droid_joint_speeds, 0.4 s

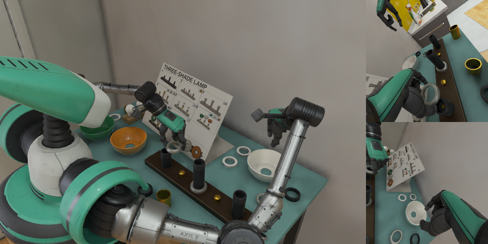R joints 72 58 -22 87 92 -92 -23, 539 -333 271, 10 11 -99, 70 70 15, 15, tips 15 26 124, 15 68 126, 7 44 74, -10 40 66, -21 39 59. L joints 93 41 -77 117 85 -63 8, 431 -18 129, 2 0 -100, -37 93 -1, 37, tips 15 -11 124, 15 -81 126, 6 -44 67, -10 -42 60, -21 -40 54. Torso joints 225. Base. Camera -140 -652 823, 57 59 -57, 71 -70 -1

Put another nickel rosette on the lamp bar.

[-0.01, 0.00, 0.00, 0.00, 0.00, 0.00, 0.00, 0.84, 0.000, 0.000, 0.000, 0.000, 0.000, 0.000, 0.000, 0.000, 0.000, 0.000, 0.000, 0.000, 0.000, 0.000, 0.000, -0.04, 0.20, 0.06, 0.12, 0.22, -0.03, -0.34, 0.77, 0.000, 0.000, 0.000, 0.000, 0.000, 0.000, 0.000, 0.000, 0.000, 0.000, 0.000, 0.000, 0.000, 0.000, 0.000, 0.002, 0.000, 0.000, 0.000]
